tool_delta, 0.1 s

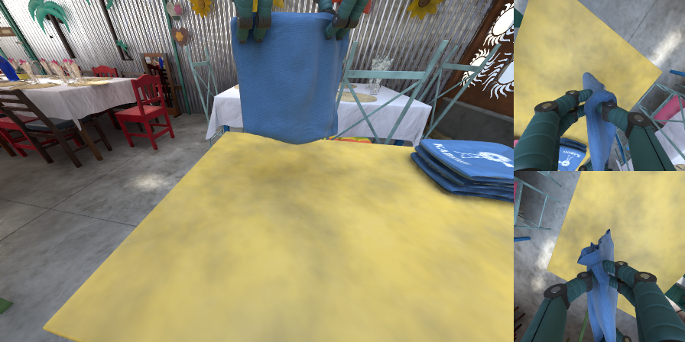R 122 -33 364, -2 99 13, 33 12 -94, 2, tips 0 -6 145, 12 11 147, -12 14 145. L -14 -27 311, 0 99 11, -31 -11 94, 0, tips 0 -1 142, 12 -17 146, -12 -19 145. Base. Head 0 35. Camera 1058, 0 57 82, 100 0 0

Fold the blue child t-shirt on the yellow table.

R516505505498500487499t500523486i500480491m500485494 L483478503502500487500t500483489i500518493m500515494
